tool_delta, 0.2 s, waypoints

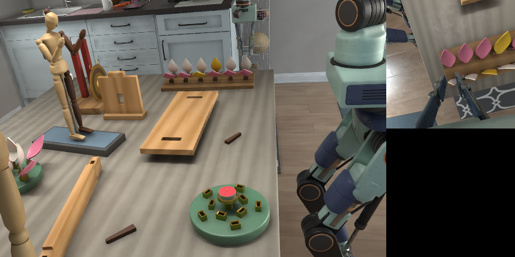R 177 423 1495, 0 100 1, -98 0 18, 28. Base. Camera 564, -5 46 89, 99 10 0

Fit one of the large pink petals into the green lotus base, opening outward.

R501500519500500500500
